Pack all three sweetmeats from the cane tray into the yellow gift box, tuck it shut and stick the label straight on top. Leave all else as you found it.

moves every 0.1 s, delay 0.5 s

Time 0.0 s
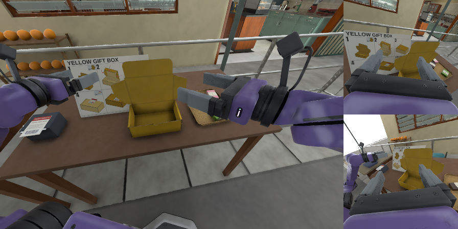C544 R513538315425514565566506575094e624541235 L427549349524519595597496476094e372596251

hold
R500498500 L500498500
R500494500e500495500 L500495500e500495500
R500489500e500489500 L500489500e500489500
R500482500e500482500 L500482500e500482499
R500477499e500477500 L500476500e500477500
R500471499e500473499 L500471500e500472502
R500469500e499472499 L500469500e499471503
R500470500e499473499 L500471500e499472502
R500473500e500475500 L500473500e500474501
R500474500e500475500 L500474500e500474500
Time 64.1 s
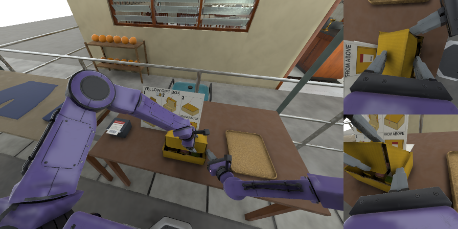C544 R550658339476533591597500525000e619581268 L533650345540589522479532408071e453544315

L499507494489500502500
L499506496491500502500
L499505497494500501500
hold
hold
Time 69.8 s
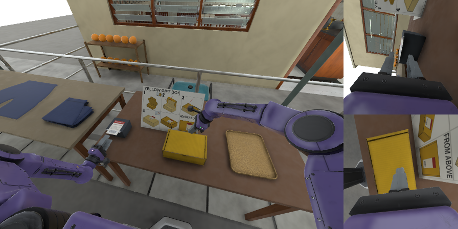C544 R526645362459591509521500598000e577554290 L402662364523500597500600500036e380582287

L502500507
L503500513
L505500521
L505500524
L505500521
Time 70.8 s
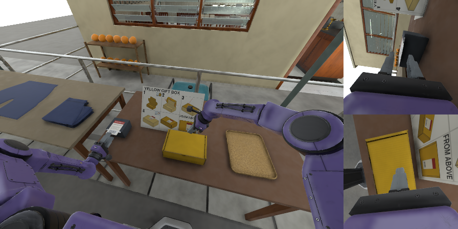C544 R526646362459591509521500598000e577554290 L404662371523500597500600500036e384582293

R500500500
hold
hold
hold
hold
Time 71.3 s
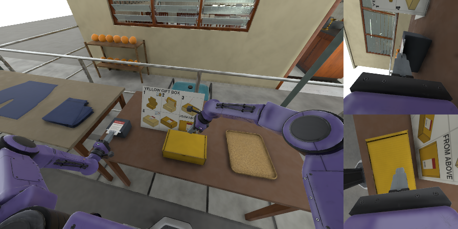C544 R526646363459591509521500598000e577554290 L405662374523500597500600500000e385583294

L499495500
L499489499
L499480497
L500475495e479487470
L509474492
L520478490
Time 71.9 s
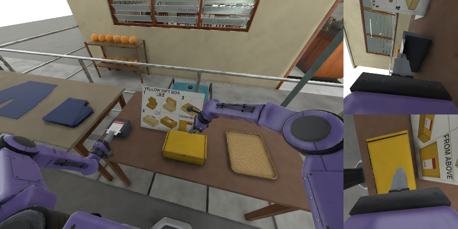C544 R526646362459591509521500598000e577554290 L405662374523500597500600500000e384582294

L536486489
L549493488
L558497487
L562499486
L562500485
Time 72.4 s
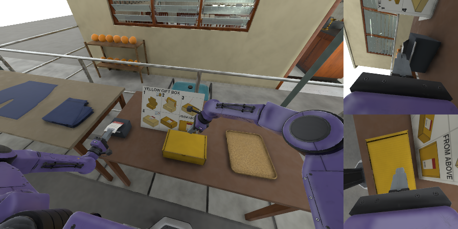C544 R526646363459591509521500598000e578554291 L407653372522500597500600500000e377578284

L562500484
L562499484
L562499485
L563499485
L563500485
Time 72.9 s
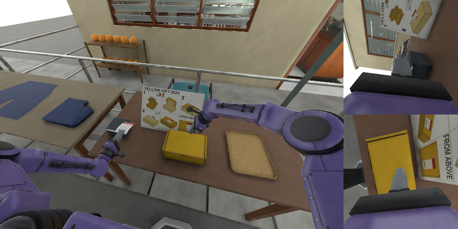C544 R526646362459591509521500598000e577554290 L430651366523500597500600500000e382578290

L562500485
L562500485e539522524
L562500485e540523521
L562499485
L562499485500500500500
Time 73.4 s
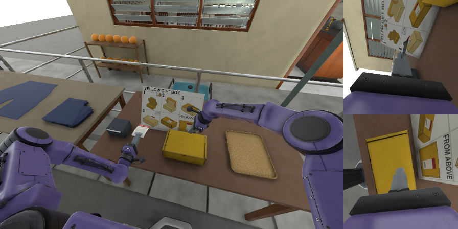C544 R526646362459591509521500598000e577554290 L457650359522500597500600500000e394583304

L562499485
L562499485
L562500484
L562499484
L561499485e550521499
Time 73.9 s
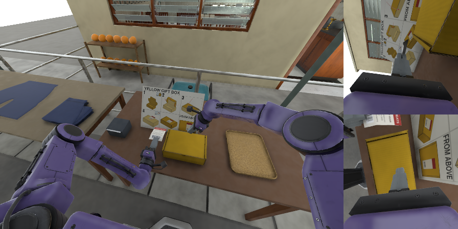C544 R526646362459591509521500598000e577554290 L484650353522500597500600500000e412592314

L556499486
L549500488499500500500
L533500491
L517500496
hold
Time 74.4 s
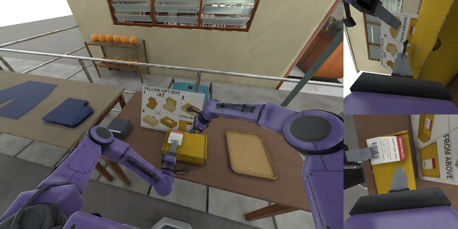C544 R526646362459591509521500598000e577554290 L510650347522499598500600501000e435601317

hold
hold
hold
hold
L501504499
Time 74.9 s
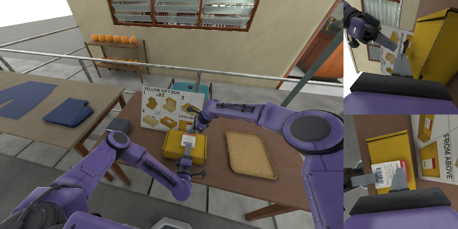C544 R526646362459591509521500598000e577554290 L524650344522500598500600500000e446605316

L502508498
R500503500 L502514496498500500500
R500507500 L502516496496500501500
R500513501 L501515497491500502500
R500516501 L500513497487500503500
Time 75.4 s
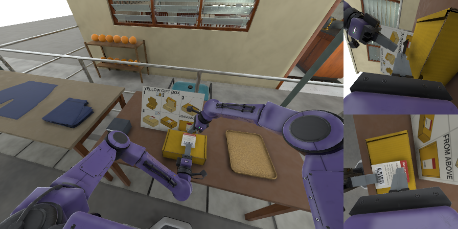C544 R526646362459591509521500598000e577554290 L524650344522500598500600500000e446605316

R500518501 L500509498486500503500
R500517500 L500507498488500503500
R500513500 L500504499492500502500
R501508500
hold
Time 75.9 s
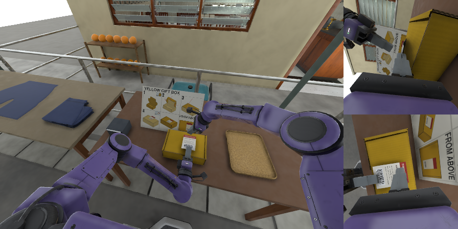C544 R526649363459591509521500598000e577556291 L525656342522509597498600491000e446607315

hold
hold
R500505500
R500510500
R500516500e501513502
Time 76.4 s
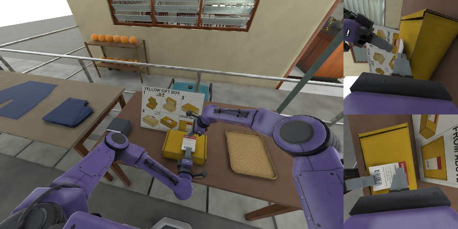C544 R526654363459591509521500598000e576560292 L524658342521521595495598480000e444606315

R500517500
R500513500
hold
R499505500 L500499500
L500497499500500500513
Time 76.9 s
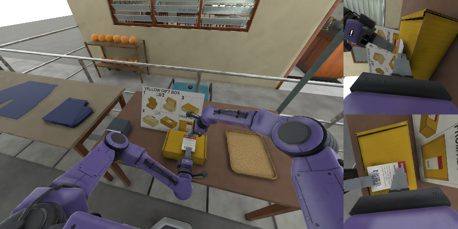C544 R526657363459591509521500598000e576562293 L525658342521521595495598480000e444606315

L499495498
L499494494
L497493486e499500500
R499504500 L494493476499500500500
R499500498 L487492471498500500500
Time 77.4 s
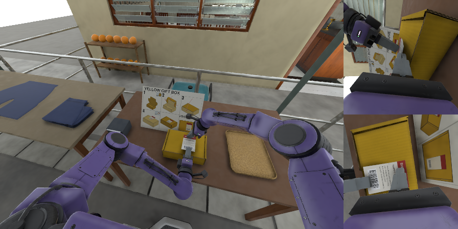C544 R526659363459591510521499598000e576564293 L525658342521520596495598480013e444606316

R498496495 L479490472496499501500
R496494485 L468485480494499501500
R495493477 L460480486491499502532
R494498475 L456477492490500502500e451478503
R495504479 L458478495490500503500
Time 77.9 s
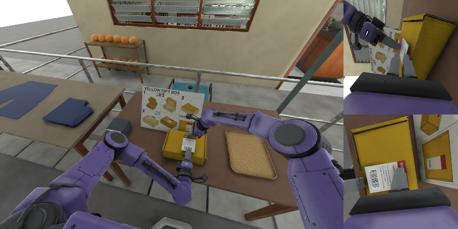C544 R526659363459591510521499598000e576564293 L523655335522521595495598479013e443605316

R497509487 L469485498493499502500
R499509493 L482491500496499501500
R500507497
R500504498
R500500496
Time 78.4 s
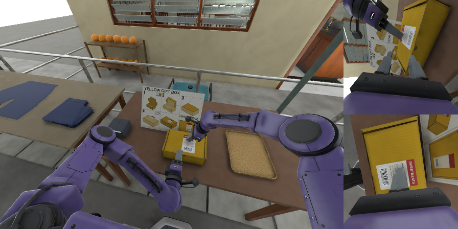C544 R525658355459591510522499598000e578557291 L507647328521534592492594467045e428597318

R499496493
R497494485
R496492479
R495498477
R496504481
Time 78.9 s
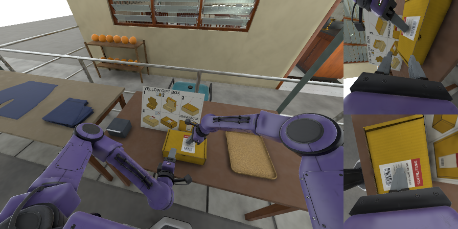C544 R524660353459591510522499598000e578557291 L502645328520537591492593464045e423595317

R497509488
R498510493
R499508497
R500505498
hold
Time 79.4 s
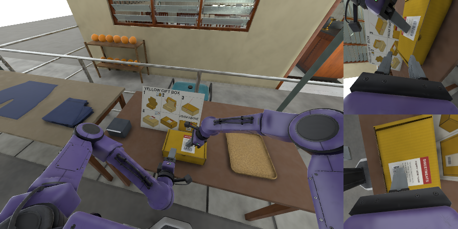C544 R523658346459591510522499598000e579551289 L502645328520537591492593464045e423595317

hold
R500496498
R501486498499500500540e505492496 L500500500
R504472497500500500540
R511460495500500500540
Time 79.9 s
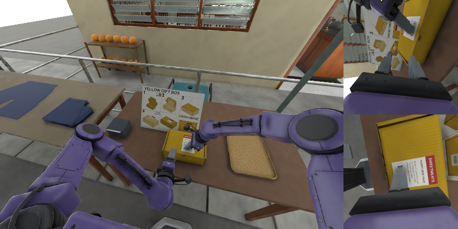C544 R522660345459591510522499598000e579552289 L502645328520537591492593464045e423595317

R524457489500500500523
R537459484
R546463481
R547467480e537478465
R536476484
R522485489
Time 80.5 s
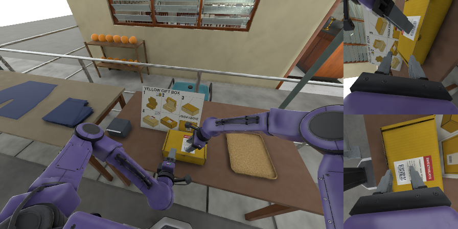C544 R525651343459591510522499598059e583543284 L502645328520537591492593464045e423595317

R510494495
hold
R501500500
hold
hold
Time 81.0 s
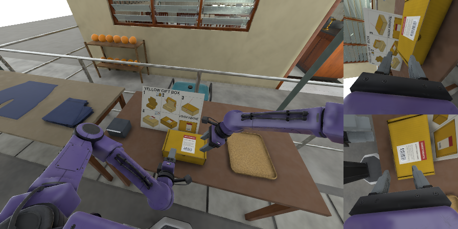C544 R541636336459590510522499598060e596534272 L502645328520537591492593464045e423595317

hold
hold
hold
hold
hold
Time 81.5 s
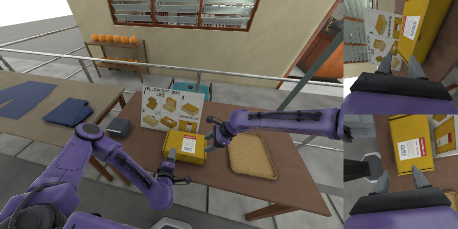C544 R543635335459591510522499598060e597534271 L502645328520537591492593464045e423595317

hold
hold
hold
hold
hold
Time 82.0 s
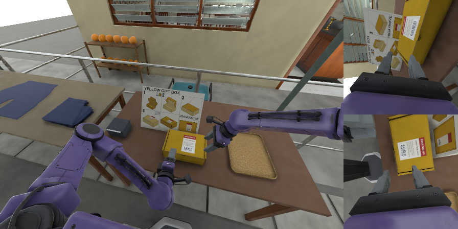C544 R543635335459591510522500598060e597534271 L502645328520537591492593464045e423595317

hold
hold
hold
hold
hold
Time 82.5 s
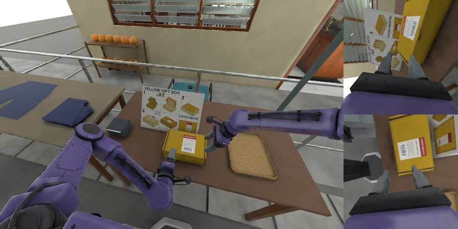C544 R543635335459591510522499598060e597534271 L502645328520537591492593464045e423595317

done
